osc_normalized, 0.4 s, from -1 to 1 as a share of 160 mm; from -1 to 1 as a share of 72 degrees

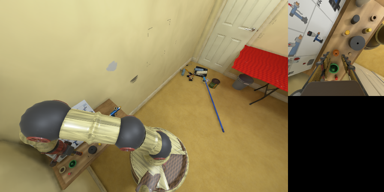R 494 357 76, 0 0 -100, -88 -47 0, 40. Base. Camera 24 139 956, 37 -47 -80, -78 -62 1

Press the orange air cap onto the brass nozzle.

[0.000, -0.014, 0.000, 0.000, 0.000, 0.000, 0.40, 0.000, 0.000, 0.000]
